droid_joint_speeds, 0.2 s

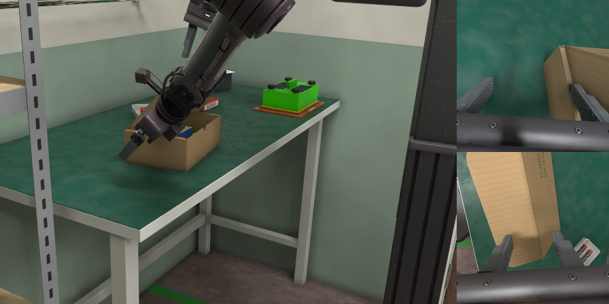R joints 95 21 -108 109 -69 -17 91, 451 -28 237, 28 5 -96, 96 -8 28, 56. L joints 27 58 -77 103 3 -28 83, 486 181 82, 66 -27 -70, -15 -96 23, 110. Torso joints 856. Base. Camera -68 1155 458, 32 -89 -33, -93 -36 4

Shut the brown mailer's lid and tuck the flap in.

[-0.04, -0.55, 0.01, -0.40, -0.17, 0.13, -0.20, 0.49, 0.01, 0.02, 0.01, 0.04, -0.02, -0.03, 0.01, 0.00, -0.011, 0.000, 0.000, 0.00]
